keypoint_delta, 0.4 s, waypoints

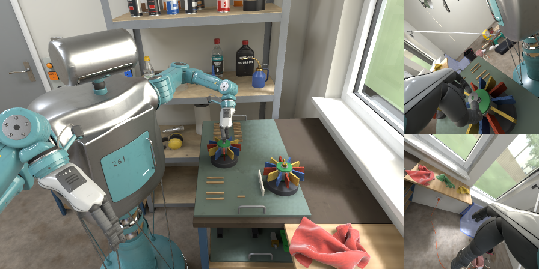R -224 403 340, 0 100 0, 81 0 -58, 96, tips 15 -12 123, 21 106 124, 4 106 125. L 62 616 959, -2 100 0, 7 1 100, 12, tips 17 -27 107, 17 -65 108, 6 -44 67. Base. Camera 1541, -3 52 85, 100 6 0

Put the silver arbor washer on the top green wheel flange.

R500500500 L496502501504500495505500504t500498499i501504498m500500500 B500500500
